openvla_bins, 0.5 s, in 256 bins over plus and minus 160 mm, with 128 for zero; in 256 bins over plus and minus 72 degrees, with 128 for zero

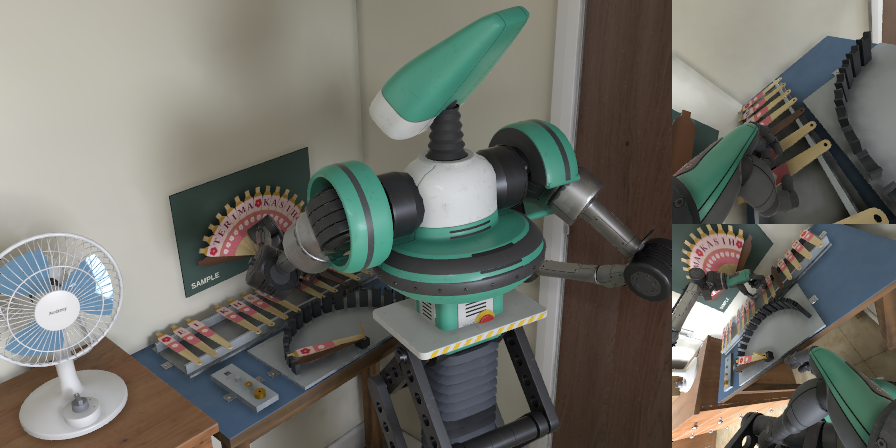R 229 196 1705, -77 49 -40, -36 18 91, 96, tips 15 -12 123, 21 106 124, 4 106 125, -13 107 122, -28 104 102. L -82 162 1989, 7 91 40, -73 32 -61, 18, tips 17 -24 107, 17 -70 108, 7 -43 74, -9 -41 66, -21 -39 59. Base. Camera 1015, -6 -91 -42

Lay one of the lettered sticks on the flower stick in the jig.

128 128 128 128 128 128 255 128 128 128 128 128 128 128 128 128 128 128 128 128 128 128 128 137 134 128 128 128 48 128 128 128 128 128 128 128 128 128 128 128 128 128 128 128 128 128 128
